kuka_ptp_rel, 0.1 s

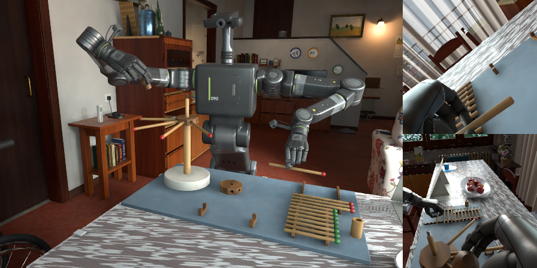R joints 99 44 -69 63 136 -94 -13, 489 -200 410, -51 39 -76, 53 85 8, 30, tips 16 25 124, 24 69 125, 6 69 125, -10 43 56, -22 42 51. L joints 44 86 -68 131 13 -40 75, 423 315 107, 30 -4 -95, -95 12 -30, 0, tips 18 -36 106, 19 -56 108, 6 -45 63, -10 -41 57, -22 -41 51. Torso joints 270. Base. Camera 1423 279 476, -93 -27 -24, -28 96 1

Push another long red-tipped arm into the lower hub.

R: GRIP(15.0)
L: PTP_REL {A1 4.90, A2 -4.53, A3 -0.42, A4 1.99, A5 4.79, A6 -8.04, A7 -1.89}
